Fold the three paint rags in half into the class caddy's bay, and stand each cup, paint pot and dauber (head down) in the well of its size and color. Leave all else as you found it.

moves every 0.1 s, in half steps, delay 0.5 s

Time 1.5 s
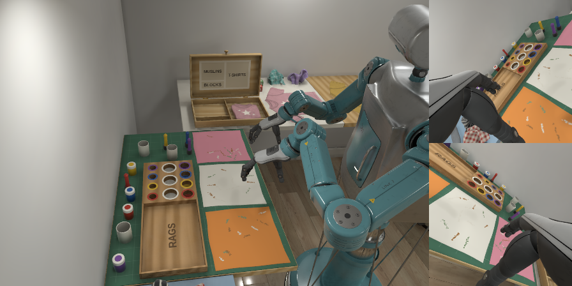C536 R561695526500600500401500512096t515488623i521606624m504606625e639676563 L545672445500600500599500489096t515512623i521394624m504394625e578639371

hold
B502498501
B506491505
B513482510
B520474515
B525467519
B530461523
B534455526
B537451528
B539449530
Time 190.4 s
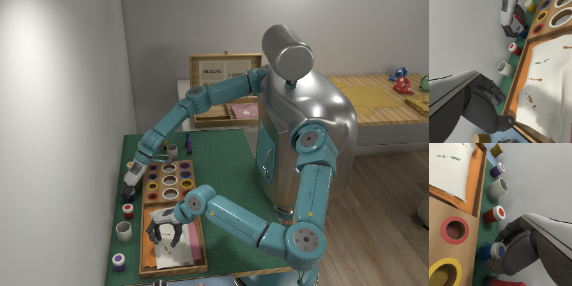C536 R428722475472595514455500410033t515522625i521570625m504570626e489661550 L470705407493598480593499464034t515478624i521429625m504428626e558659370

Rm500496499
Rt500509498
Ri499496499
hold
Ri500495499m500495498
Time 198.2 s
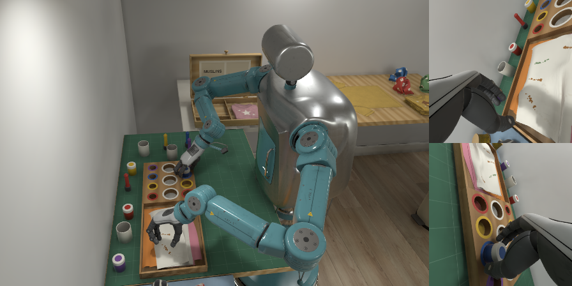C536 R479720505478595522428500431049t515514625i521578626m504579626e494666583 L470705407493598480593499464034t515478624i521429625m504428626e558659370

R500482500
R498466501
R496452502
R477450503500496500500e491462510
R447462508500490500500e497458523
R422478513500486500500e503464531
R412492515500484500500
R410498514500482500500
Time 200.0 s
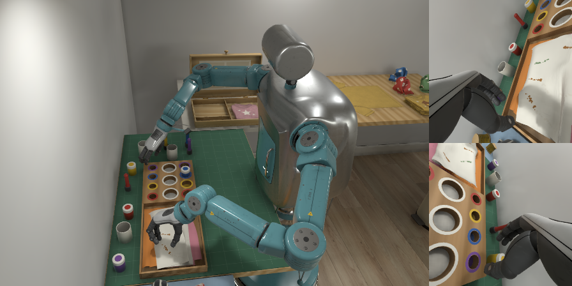C536 R440708511474595516447500415050t515514625i521579626m504580626e493651590 L470705407493598480593499464034t515478624i521429625m504428626e558659370

R488542499
R495532498
R498526501
R500516500
hold
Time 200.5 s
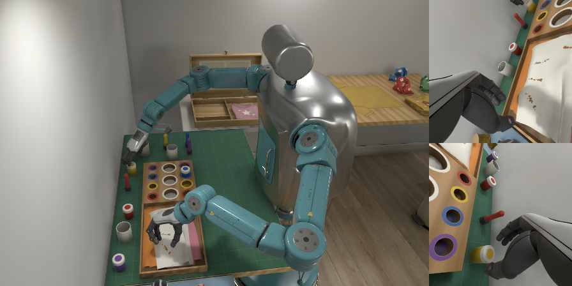C536 R423714513473595514456500410050t515514625i521579626m504580626e490653583 L470705407493598480593499464034t515478624i521429625m504428626e558659370

hold
hold
Rt500507500i500494500m500494500
hold
Ri500494500m500494500
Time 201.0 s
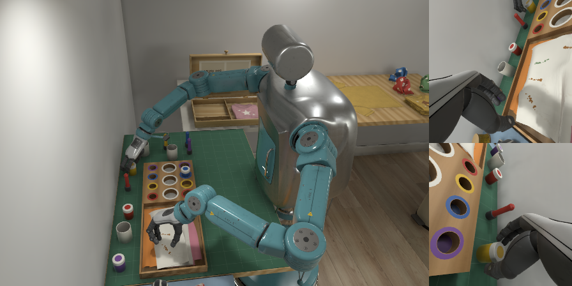C536 R421722513472595514456500410050t515514625i521579626m504580626e490657580 L470705407493598480593499464034t515478624i521429625m504428626e558659370

Rt500505500i500493500m500494500
Rt500505500i500493500m500494500
Ri500493500m500494500
Rt500500499i500497499m500494499
Rt501504499i500496499m500498499
Rt501509498i500494498
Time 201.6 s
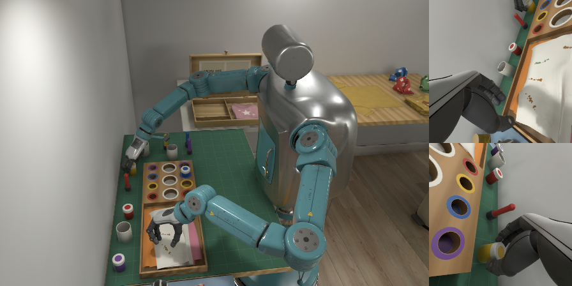C536 R421722513472595514456500410038t515521625i521573626m504574626e490657580 L470705407493598480593499464034t515478624i521429625m504428626e558659370

Rt501514497i500493498m500499499
Ri500492498m500497499
hold
hold
R500490500t501511498
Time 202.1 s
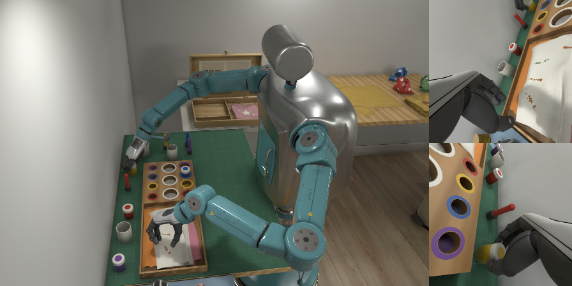C536 R421722513472595514456500410032t515521624i521568626m504568626e490657580 L470705407493598480593499464034t515478624i521429625m504428626e558659370

R500478500
R500462500e497476508
R499450498e497470508
R504438498e497466512
R515434495500502500500e498466516
R536448488500508500500
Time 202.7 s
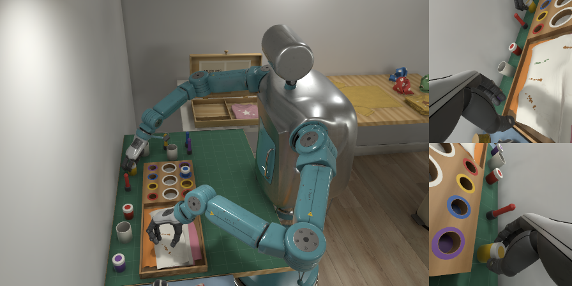C536 R421722513472595514456500410030t515523624i521568626m504569625e490657580 L470705407493598480593499464034t515478624i521429625m504428626e558659370

R556468477500514500500
R567488474500516500500
R571496473500516500500
R573500472502516499500
R573500472502516499500
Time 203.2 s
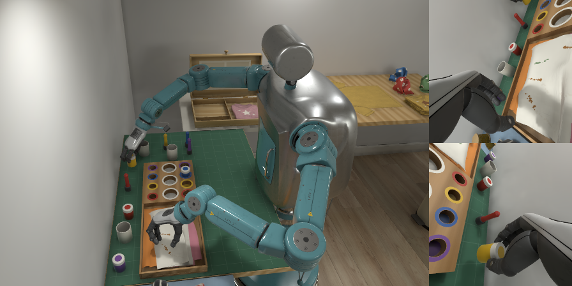C536 R422708513472595514455500411030t515523624i521568626m504569625e490650583 L470705407493598480593499464034t515478624i521429625m504428626e558659370

R571500473500518500500
R571500473500518500500e495506478
R572500470500516500500e491504471
R573500472502516499500
R573502472502516499500
